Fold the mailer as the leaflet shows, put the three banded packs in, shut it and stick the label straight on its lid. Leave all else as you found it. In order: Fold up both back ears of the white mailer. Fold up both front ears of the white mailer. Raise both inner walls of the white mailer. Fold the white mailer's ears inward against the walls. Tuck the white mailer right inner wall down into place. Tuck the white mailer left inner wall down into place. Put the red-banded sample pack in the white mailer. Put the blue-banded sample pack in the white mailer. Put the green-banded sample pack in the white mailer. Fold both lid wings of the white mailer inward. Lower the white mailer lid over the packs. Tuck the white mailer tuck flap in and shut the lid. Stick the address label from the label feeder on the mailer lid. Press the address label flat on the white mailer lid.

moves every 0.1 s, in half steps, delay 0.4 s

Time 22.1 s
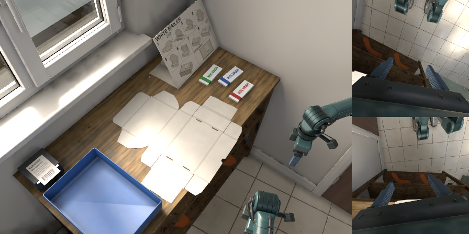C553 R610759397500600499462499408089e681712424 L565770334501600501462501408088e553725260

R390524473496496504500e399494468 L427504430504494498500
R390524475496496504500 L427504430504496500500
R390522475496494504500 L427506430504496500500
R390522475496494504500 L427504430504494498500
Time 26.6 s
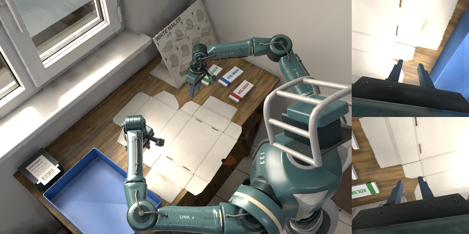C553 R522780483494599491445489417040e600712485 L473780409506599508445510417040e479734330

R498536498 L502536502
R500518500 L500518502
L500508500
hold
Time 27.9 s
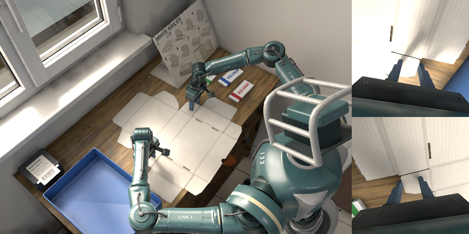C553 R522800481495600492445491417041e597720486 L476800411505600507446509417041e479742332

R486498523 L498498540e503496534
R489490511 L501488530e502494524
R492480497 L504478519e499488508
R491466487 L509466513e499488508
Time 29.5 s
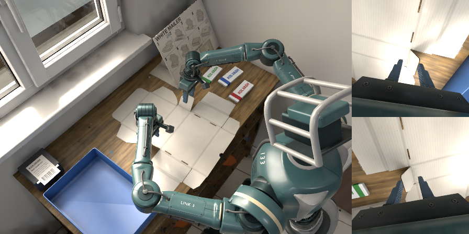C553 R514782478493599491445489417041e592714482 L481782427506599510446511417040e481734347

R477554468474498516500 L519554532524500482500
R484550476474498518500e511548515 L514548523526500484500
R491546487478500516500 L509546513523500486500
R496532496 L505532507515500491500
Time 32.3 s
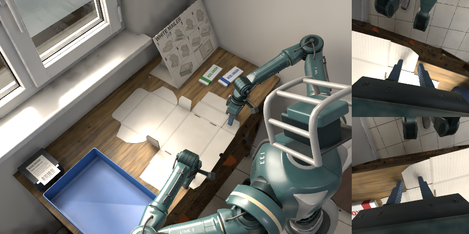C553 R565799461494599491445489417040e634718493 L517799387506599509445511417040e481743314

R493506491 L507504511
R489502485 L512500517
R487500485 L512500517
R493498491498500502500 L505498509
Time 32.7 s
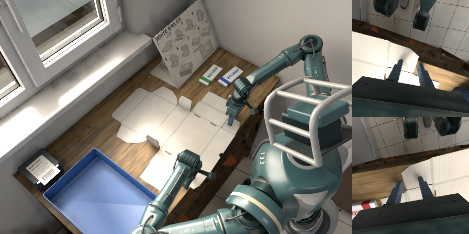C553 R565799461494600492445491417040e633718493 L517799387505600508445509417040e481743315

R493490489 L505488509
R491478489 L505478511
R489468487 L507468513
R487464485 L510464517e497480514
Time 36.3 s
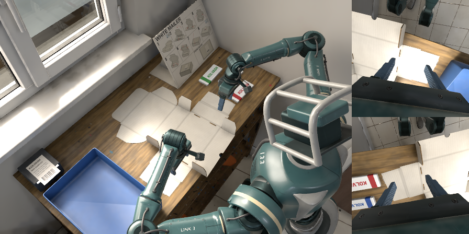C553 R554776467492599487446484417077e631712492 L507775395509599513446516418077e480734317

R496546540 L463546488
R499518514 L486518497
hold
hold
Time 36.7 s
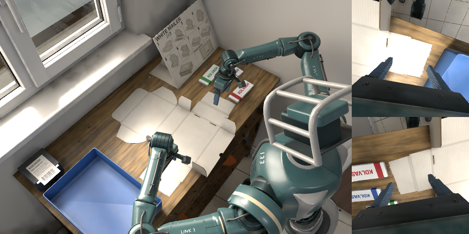C553 R551782482496600494445493417090e628714492 L493782392504600506445507417090e481736314

hold
hold
hold
L502498500
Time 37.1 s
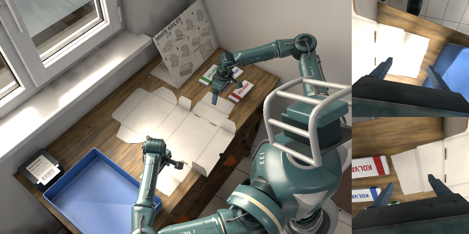C553 R551788487497600496445495417090e627716493 L488788390503600504445505417090e481739313

hold
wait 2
R500532504 L498532500
R499562508 L496562500500498502500e502518498
R497566506 L496566500e502518500
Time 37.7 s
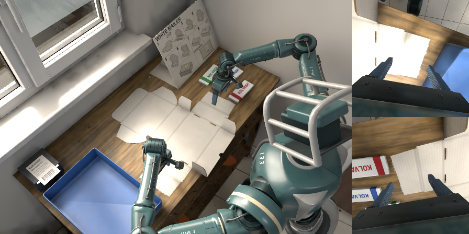C553 R551788487497600496445495417090e627716493 L488788390503600504445505417090e481739313

R496544502 L500546502e500510498
R500524498 L502524502
hold
hold
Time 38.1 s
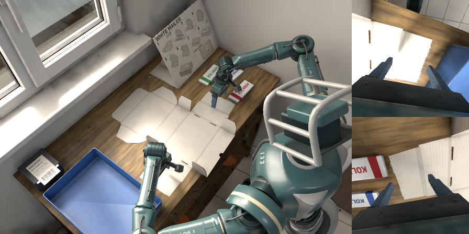C553 R551796488497600496445495417090e626718493 L488796390503600504445505416090e481741313

R495504489 L505502511
R490500483 L510500517
R490500483 L510498517
R495498491
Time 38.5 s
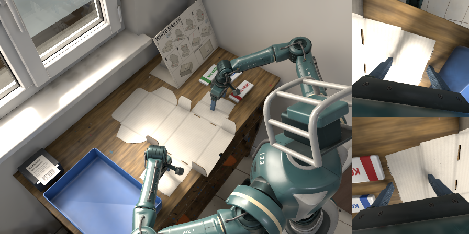C553 R550800487497600496445495417090e624721494 L488800390502600504446504416090e481742313

R495488491496498502500 L505486507504502496500
R493476489496498504500 L505474509506502497500
R491464487493500505500 L509464511506500497500
R490460483491500505500 L511460515509500495500
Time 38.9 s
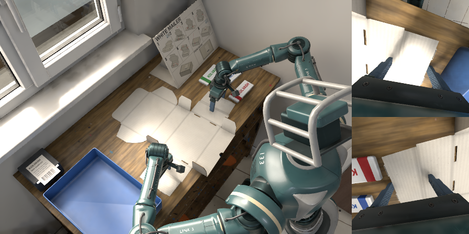C553 R550800486498600497445496417091e623720494 L489800392502600503446503416092e481742315

R486456477491498505500 L516456522
R483458472491498505500e498480496 L518458526509502495500
R477458464489500507500 L523458534511502493500
R472460457489500507500 L528460541513500491500
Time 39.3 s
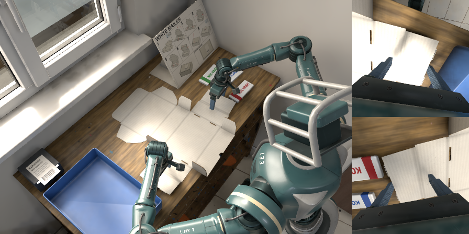C553 R549796486497600496445495417092e624719493 L489796392503600504446505416092e481741315

R467468448487498507500 L533468550513500491500
R465478444487498507500 L537478554511500493500
R463494444487500509500 L536492558511502493500
R463508444487500509500 L536506558511500491500
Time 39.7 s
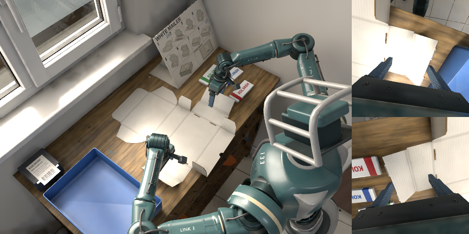C553 R546785481494599492445490417091e624715493 L492785397505599508446510417092e480738317

R463522446487500507500 L535522554513500491500
R469534453489498507500 L529532547511500493500
R481530472491500505500 L517530528507500495500
R496516496496500502500e498502500 L503516508
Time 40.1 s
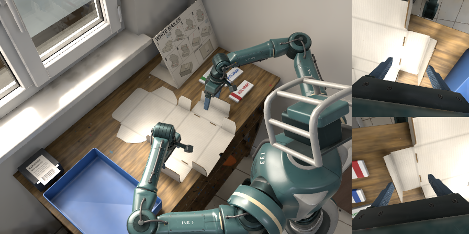C553 R540780471490599486446483418090e619714492 L499780407509599514446517418090e479737325

R509476513504500498500 L489478485498500502500
R523452532511500493500 L479452466489500509497e497464486
R537460554515500491497 L465460444485500511500e497464470
R545486569515500489495 L455486431485500511500
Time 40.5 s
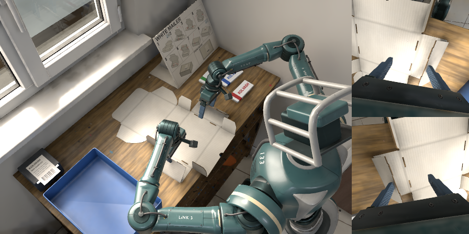C553 R535785463488597480446477419090e614716491 L504785415513597519447523418090e479740332

R547522569513500489500 L453522429485500509500
R538546558511500493500 L461546444487500507500
R519566530507500495500 L481566472
R500572500504500496500e478516502 L500572500496500502497
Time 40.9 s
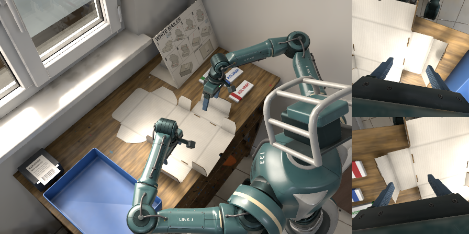C553 R540778471492599489446486417085e617712491 L498778406507599512446514417087e479735328

R486568481e470518501 L512568517498500502500
R480554474e466516499 L517556528
R479538470 L519538532
R481526472 L519526530
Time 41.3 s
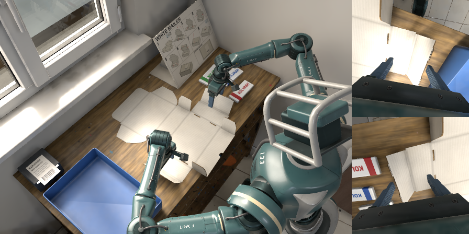C553 R546788480497600495445494417085e622715492 L492788397504600505446506416087e480738320

R488514481 L512512519
hold
hold
L500500500
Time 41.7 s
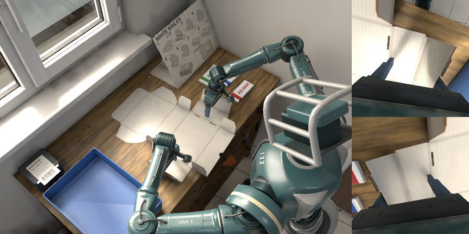C553 R543798475498600496445495416085e615718492 L496798403503600504445505416084e480742326

hold
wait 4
R496500496 L502500504
R493500491 L505500509
R491500489 L507502511
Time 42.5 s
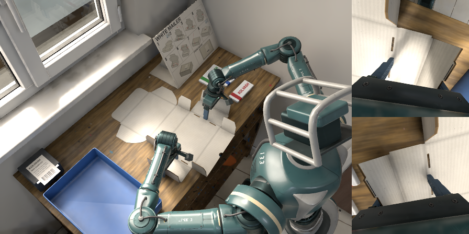C553 R542799473497600495445495416085e613719492 L497799404503600504446505416084e480743328

R493498489500500502500 L507500511
R495488493493500505500 L505488509506500497500
R497474494485500511500 L503474506515500489500
R495462491479500514500 L505462507523500486500
R495456489476498518500 L507456509526502484503
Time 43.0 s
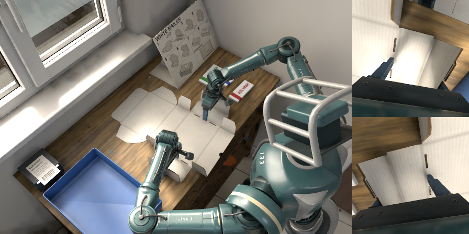C553 R541799472497600496445495416085e611719491 L498799405503600504446505416084e480744330

R491450485472498519500 L511450513530502481500e503488452
R490448481468500521504 L512446517532500477500e505492454
R486448477466500523500 L516446522534500477500
R483454472466498523505 L518452526534502479505
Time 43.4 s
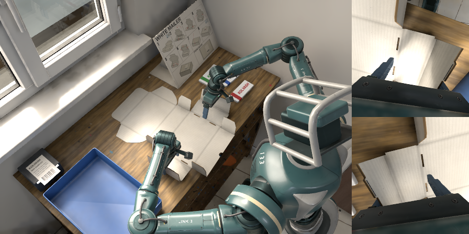C553 R540795472492599488445486417086e616719492 L498795406508599512446514417085e480743325

R477462464468498521500 L523460534532500479500
R470470455472500519500 L528470543528500481500
R465490446481500512500e486508501 L535488554519502486500
R462510442487498507500e470506499 L540506560511502491500
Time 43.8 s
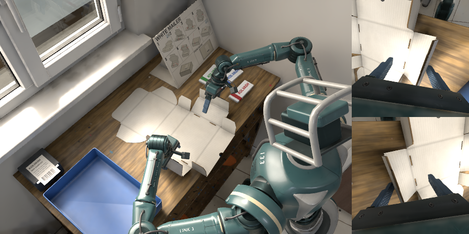C553 R539784469479592468449462423091e625721494 L500784409521592532450538422089e480742317

R460526440e462508498 L542524562
R463538446e458510496 L537536556503500494503
R477542466494500499503e478516500 L523542536
R491526489496500502500e496514502 L505526515502500498500
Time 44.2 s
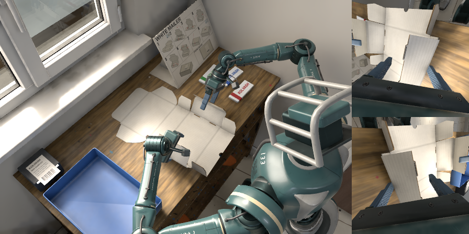C553 R534775462468583454454445430094e626723494 L504775415530583547454556431094e481743316

R518498522508500497500e512492501 L484500474493500507500
R535502552521500486500e514474497 L467502446481500514500
R542502566530500481500 L456502435472500519500
R540494560530500479500 L460494438468500521500
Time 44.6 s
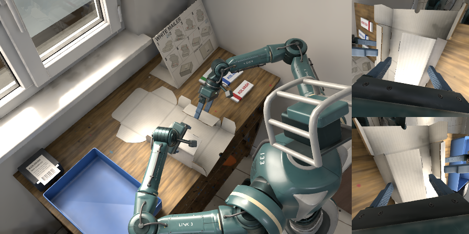C553 R528779453470582452454443431095e618723494 L510779425532582547455557431096e480745326

R532470545530500479500 L471470453468498521500
R519446530532500479500 L481446470468498521500
R507422513532500479500 L493422489468500521500
R498416498530502481500e461430468 L504416502470500519500e505430573
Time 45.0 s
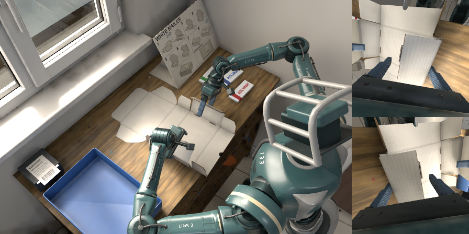C553 R533780461476590463451456425095e621719493 L505779417524590537451544425096e480742323

R497442494519500488500e470450475 L505442507481500512500
Re489480489
R500500500500500498500
hold
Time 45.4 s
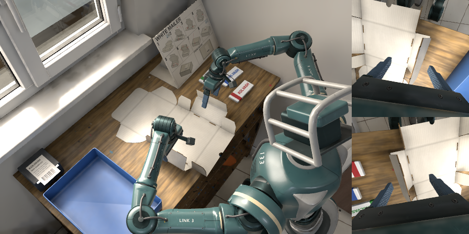C553 R538769468490598484446481418095e618709490 L500769410510598515446518418096e479732329

R502500496500500500460 L503502506500500500504
R519504486500500500460 L521508534494500503500
R539508476500500500460 L540516562489500507500
R549510473500500500460 L547532569489500509500
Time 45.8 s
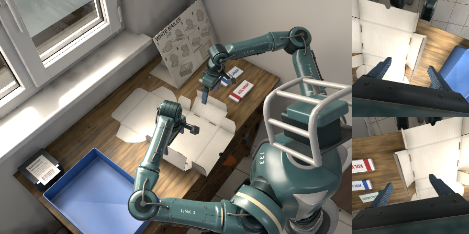C553 R537762467495600493446492417095e614703487 L501762410505600507446508416096e480726336

R549510471502500500460 L538552558491500507500
R547508469502500498460e534494501 L526576543
R547508469500500498460 L519590532
R547508469500500498460 L516592526e506542523
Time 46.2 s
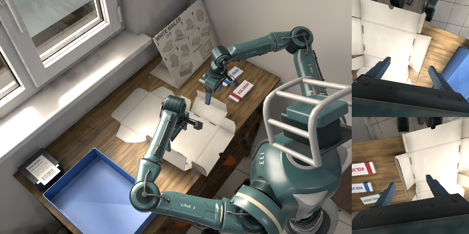C553 R541763464496600493445492417075e617703487 L505764417503600503445504416100e481725345

R547510469502500498460 L514580521e506532519
R547510469 L509548513
R549514469
R544526466
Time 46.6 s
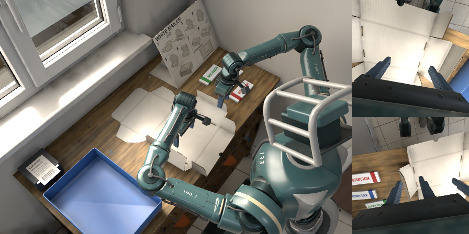C553 R552764458496600494445493417039e624702488 L511778427499600499445498416100e484730358

R540544460
R535564455e492506501 L500500500
R531570455e480508502
R519548468e482508502
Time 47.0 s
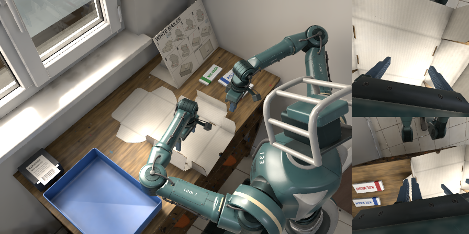C553 R562767452497600496445494416003e631703489 L513789430500600499445499416100e485735360

R507518487
R500502498500500500500
hold
R500502502 L500506500
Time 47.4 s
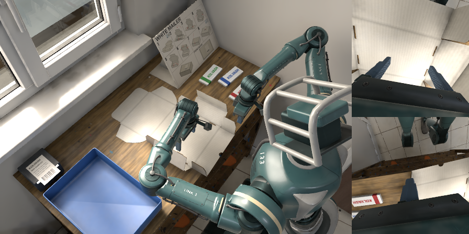C553 R569778443497600496445495416000e630705489 L513789429500600499445499416100e485735360

R500514502 L498532502
R500528502 L498560504
R502534500 L498558502
R502532500 L500540502
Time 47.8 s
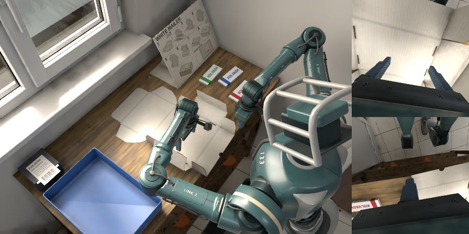C553 R570781441497600496445495416000e629705490 L513789430499600499445499416100e485735360

R498528502 L500528500
R493522507 L500526500
R485510513 L498526500
R478498516 L498526500
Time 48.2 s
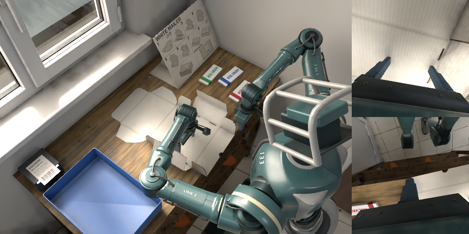C553 R571785442497600495445495416000e628708490 L513798430500600499445499416100e486740360

R474484516500500498500
R470474519498500496500
R464470523496500496500
R461472524494500495500e485486492 L500528498
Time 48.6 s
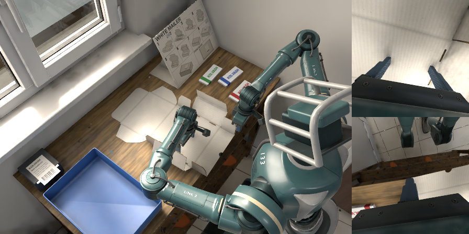C553 R569789443497600496445495416000e626710491 L513800430500600500445500416099e485741360

R459478524497500494500e477488494
R455484526497500494500e472494495
R453490525495500493500
R453498527494500495500
